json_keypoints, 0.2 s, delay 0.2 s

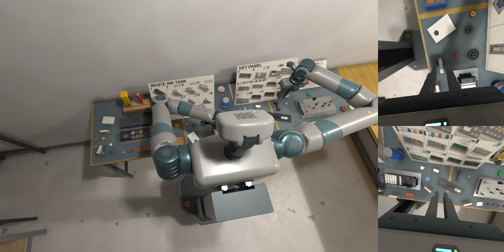R 415 -462 260, 0 0 -100, 0 -100 0, 16. L 303 -43 76, 0 1 -100, 100 0 0, 28. Base. Camera -93 177 1265, 38 -5 -92, -16 -99 -1
{"right": {"points": [415.4, -462.0, 380.2, 415.2, -443.8, 260.2, 415.1, -479.6, 260.1]}, "left": {"points": [303.1, -43.6, 196.3, 326.7, -42.8, 76.2, 278.7, -42.8, 76.3]}, "base": [0.0, 0.0, 0.000]}

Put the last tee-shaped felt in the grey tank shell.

{"left": {"points": [302.1, -42.0, 161.9, 326.5, -42.3, 42.0, 278.5, -42.3, 41.8]}, "base": [-0.1, -0.1, 0.000]}
